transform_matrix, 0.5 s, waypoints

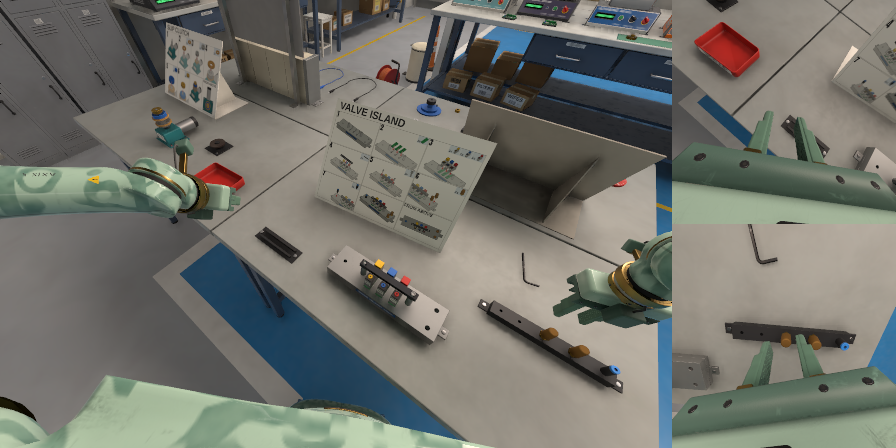R 369 -419 107, 3 1 -100, -20 -98 -1, 33. L 502 320 176, 64 0 -77, 0 -100 0, 30. Base. Camera 136 11 600, 61 9 -78, 15 -99 0
right matrix: 0.980 -0.197 0.033 0.369 -0.197 -0.980 0.005 -0.419 0.032 -0.012 -0.999 0.107; gripper: 0.033
left matrix: 0.768 0.004 0.641 0.502 0.002 -1.000 0.005 0.320 0.641 -0.003 -0.768 0.176; gripper: 0.030
base: 0.000 0.000 0.000

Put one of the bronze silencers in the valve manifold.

right matrix: 1.000 0.010 0.002 0.349 0.010 -1.000 0.000 -0.413 0.002 0.000 -1.000 0.095
left matrix: 0.768 0.005 0.641 0.502 0.002 -1.000 0.005 0.320 0.641 -0.003 -0.768 0.176
base: 0.000 0.000 0.001
